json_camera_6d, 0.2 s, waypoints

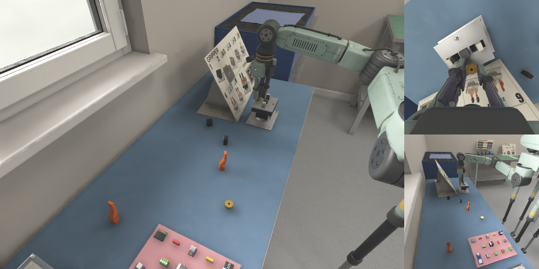R 234 -167 968, 2 75 66, -82 39 -42, 23. Base. Camera 627, -2 -75 -66
{"arm": {"position": [0.234, -0.167, 0.968], "rotation": [0.577, 0.527, -0.624, -0.817, 0.391, -0.424], "gripper": 0.023}, "base": [0.000, 0.000, 0.000]}

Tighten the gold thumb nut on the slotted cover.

{"arm": {"position": [0.233, -0.167, 0.968], "rotation": [0.091, 0.651, -0.754, -0.996, 0.074, -0.057], "gripper": 0.017}, "base": [0.000, 0.000, 0.000]}
